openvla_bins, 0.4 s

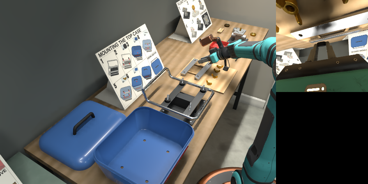R 376 -186 1466, -63 16 76, -63 47 -62, 27. Camera 786, 0 -80 -60

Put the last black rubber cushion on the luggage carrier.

106 158 64 128 127 127 41
